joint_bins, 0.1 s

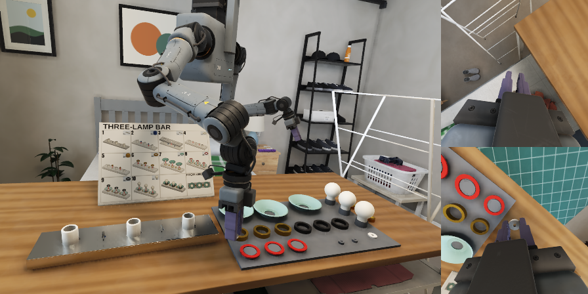R joints 12 58 -9 66 -75 -33 68, 406 -610 88, 6 -8 -99, -3 -100 8, 24. L joints -14 9 2 124 -8 -82 6, 437 301 171, 47 13 -87, -4 -99 -17, 14. Torso joints 680. Base. Camera 572 -1133 446, -37 89 -26, 91 40 8

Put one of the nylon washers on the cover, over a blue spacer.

100 136 143 144 138 133 144 53 128 128 128 128 128 128 128 38 128 128 128 128
